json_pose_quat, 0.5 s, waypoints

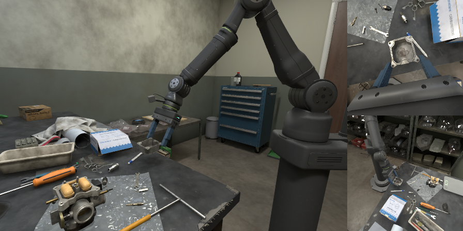R 610 35 78, 37 29 -88, 71 -70 6, 75. Camera 551 686 313, -1 -98 -21, -100 0 2
{"arm": {"position": [0.610, 0.035, 0.078], "rotation": [0.065, -0.893, -0.379, -0.236], "gripper": 0.075}}

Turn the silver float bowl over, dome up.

{"arm": {"position": [0.616, 0.037, 0.095], "rotation": [0.015, -0.829, -0.542, -0.134], "gripper": 0.065}}
